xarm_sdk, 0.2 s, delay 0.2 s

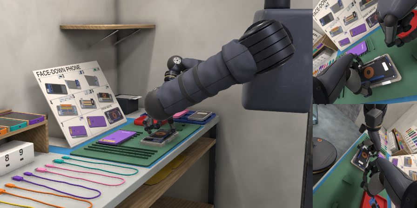R 438 -322 918, 0 0 -100, 14 99 0, 0, tips 18 39 106, 20 51 107, 7 44 69, -10 41 61, -22 40 55. L 438 -178 880, -1 -2 -100, -100 -4 1, 37, tips 16 -12 111, 15 -83 113, 7 -44 74, -10 -40 66, -22 -39 60. Base. Camera 54 1215 1291, 27 -94 -20, -96 -27 0
right.set_servo_cartesian([437.6, -321.7, 918.0, 179.8, 0.0, 171.9])
right.set_gripper_position(0)
right.move_thumb(17.7, 39.1, 105.7)
right.move_index(20.0, 50.9, 107.0)
right.move_middle(6.7, 43.6, 68.5)
right.move_ring(-9.6, 40.9, 61.1)
right.move_little(-21.6, 40.1, 54.8)
left.set_servo_cartesian([438.0, -177.6, 880.2, 179.5, -0.9, -87.5])
left.set_gripper_position(324)
left.move_thumb(15.6, -11.9, 110.9)
left.move_index(14.7, -83.5, 113.1)
left.move_middle(6.6, -43.6, 73.9)
left.move_ring(-9.6, -39.5, 65.5)
left.move_little(-21.7, -39.1, 59.6)
base.move(0.0, 0.0, 0.0)

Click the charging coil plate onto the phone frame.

right.set_servo_cartesian([437.5, -321.5, 918.3, 179.8, 0.0, 171.9])
right.move_thumb(17.4, 41.4, 105.3)
right.move_index(20.3, 49.9, 106.3)
right.move_middle(6.7, 43.6, 69.1)
right.move_ring(-9.6, 40.5, 61.9)
right.move_little(-21.4, 40.1, 54.7)
left.set_servo_cartesian([437.4, -178.0, 887.4, 179.5, -1.0, -87.6])
left.set_gripper_position(309)
left.move_thumb(15.5, -13.0, 110.9)
left.move_index(14.7, -81.5, 112.1)
left.move_middle(6.6, -43.6, 74.0)
left.move_ring(-10.4, -40.3, 66.1)
left.move_little(-21.4, -38.8, 59.3)
